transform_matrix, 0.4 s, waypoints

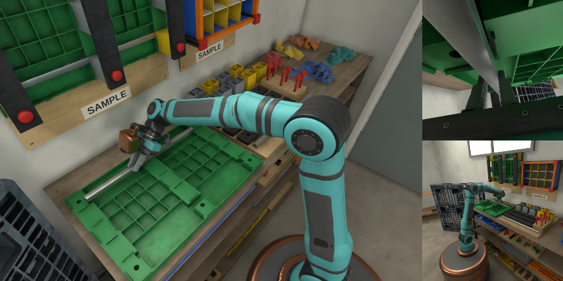R 738 301 46, -8 71 -70, -99 -11 0, 20. Camera 88 510 788, 53 -48 -70, -67 -74 1
matrix: 0.081 -0.994 -0.076 0.738 -0.695 -0.111 0.711 0.301 -0.715 -0.004 -0.699 0.046; gripper: 0.020

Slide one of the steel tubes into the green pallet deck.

matrix: 0.080 -0.994 -0.077 0.737 -0.695 -0.111 0.710 0.301 -0.714 -0.003 -0.700 0.035; gripper: 0.009
